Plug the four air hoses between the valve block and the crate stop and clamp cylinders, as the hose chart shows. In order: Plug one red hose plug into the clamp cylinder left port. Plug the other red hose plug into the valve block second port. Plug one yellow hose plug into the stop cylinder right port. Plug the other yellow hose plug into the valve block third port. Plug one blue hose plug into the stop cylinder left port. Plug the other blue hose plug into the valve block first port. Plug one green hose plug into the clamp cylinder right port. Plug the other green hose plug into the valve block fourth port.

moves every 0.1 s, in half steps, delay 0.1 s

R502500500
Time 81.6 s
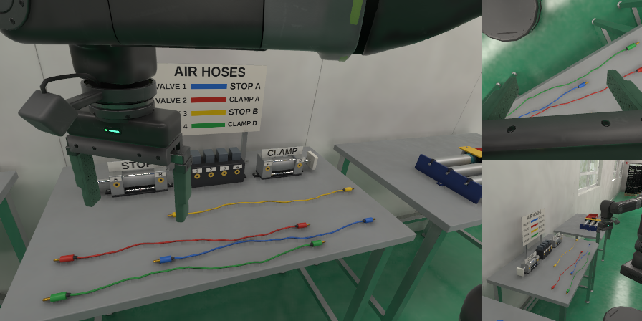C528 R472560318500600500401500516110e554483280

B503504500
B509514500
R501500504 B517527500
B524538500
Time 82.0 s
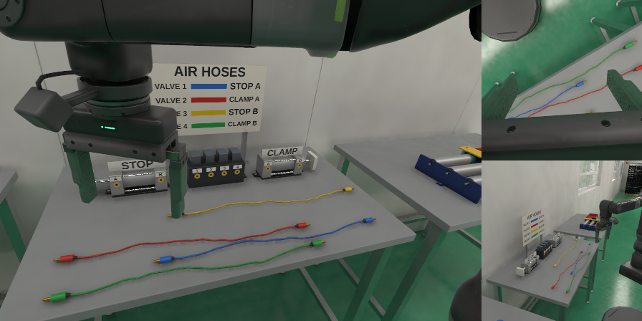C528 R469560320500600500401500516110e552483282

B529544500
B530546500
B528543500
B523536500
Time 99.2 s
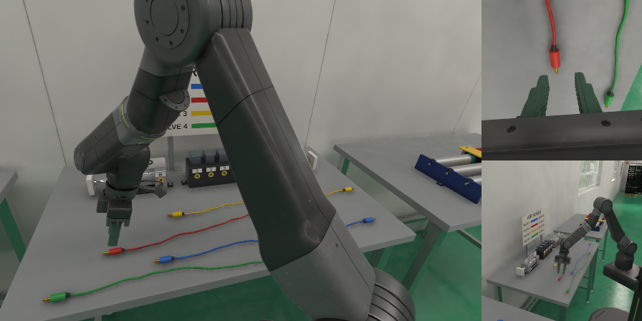C528 R431631374476597491536500407032e489504335

hold
R502500500
R501514504500502500500
R497528507500504500500
R495544507500504500500
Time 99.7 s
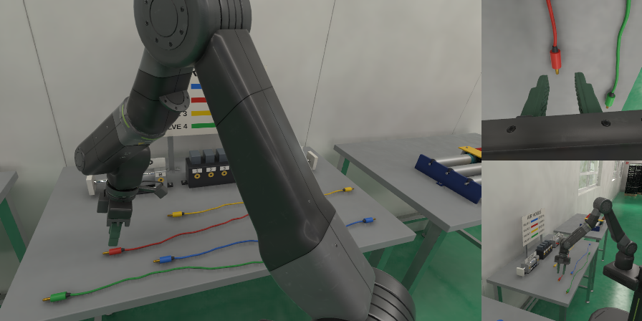C528 R431632374476597491536500407032e488505336

R497552507500504500500
R501546504
R502534502
R502516500
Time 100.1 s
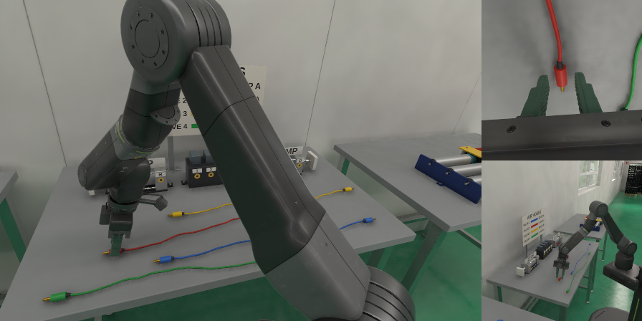C528 R430643376476597491533500406032e483511339

R502504500
hold
R502498500500500500468
hold
hold
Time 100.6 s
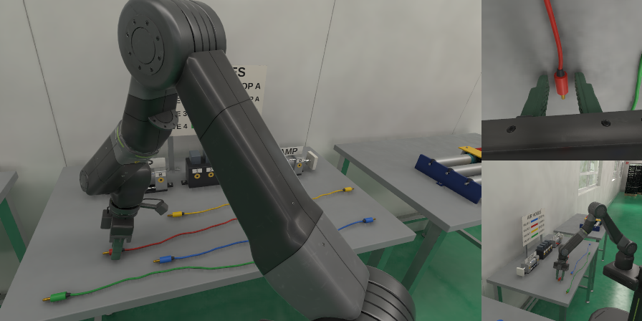C528 R430645376476597491533500406032e482512340

hold
hold
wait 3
R505478503500504500500
R510456508500512500500
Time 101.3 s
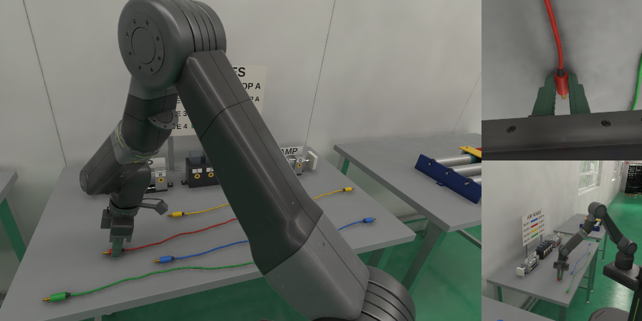C528 R430645376476597491533500406015e482512340

R517432517500518500500
R522420522500524500500
R530428531500528500500
R535446538500530500500
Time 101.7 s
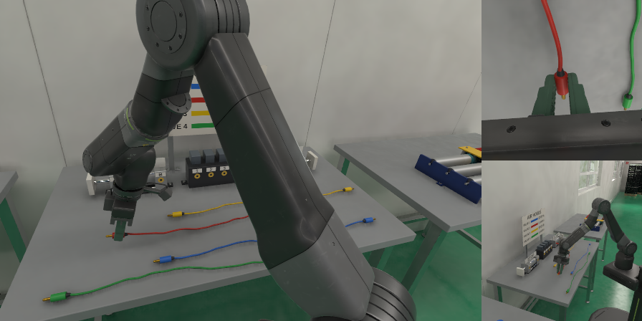C528 R433631380475597495520500402015e490505337

R544470551500532500500
R551486556500536500500
R553496560500536500500
R553498560502536500500
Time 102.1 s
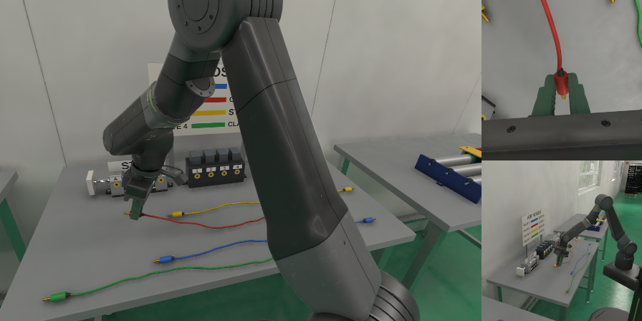C528 R443624390474597501495500400015e498500338

R555500559500536500500
R555498559500536500500
R553498560502536500500
R553498558502536500500
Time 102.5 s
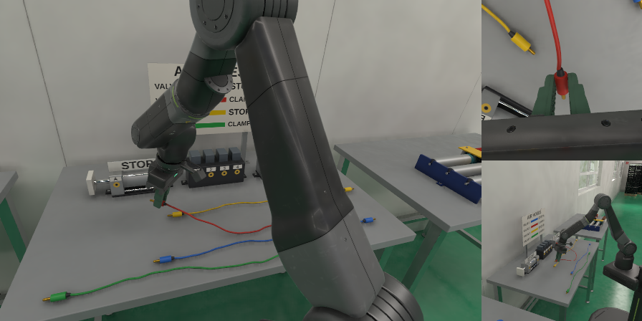C528 R454624404475597508468499405015e503500344

R555500557500536500500
R555500557500536500500
R555498559500536498500
R555498557502536500500
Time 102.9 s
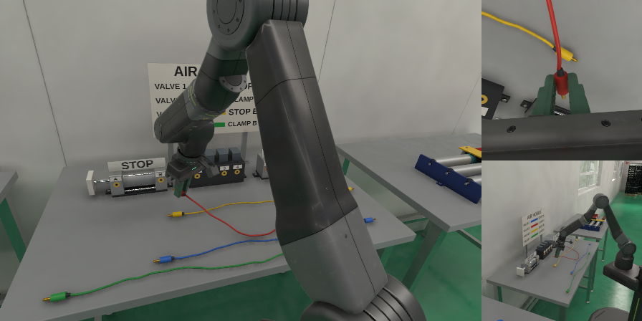C528 R466624417478597514443499418015e507501349

R555498557502536500500
R555498557500536500500
R555498557500536500500
R555500557502534500500
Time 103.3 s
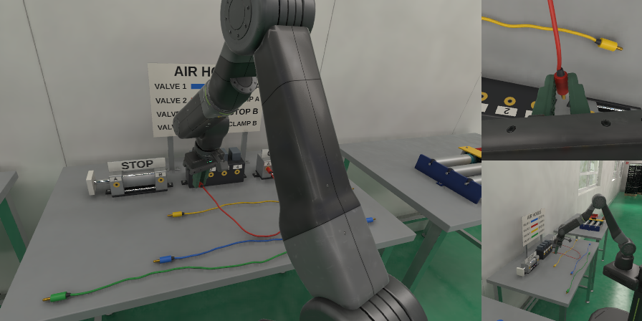C528 R478624430483597520423499437015e511503355

R546510553502532500500
R533520549500530500500
R516534542500526498500
R502542536502520500500
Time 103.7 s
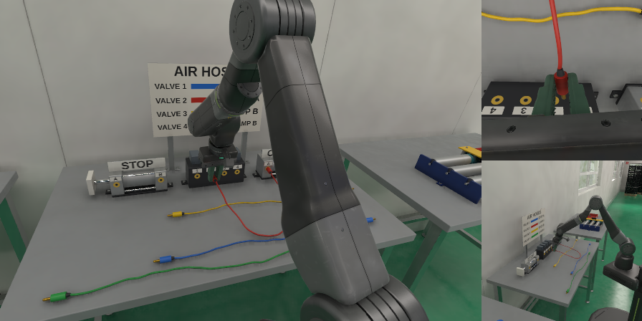C528 R487626441488597523410499456015e512507362

R493534528502512500500
R493520519
R497508509500502500500
hold
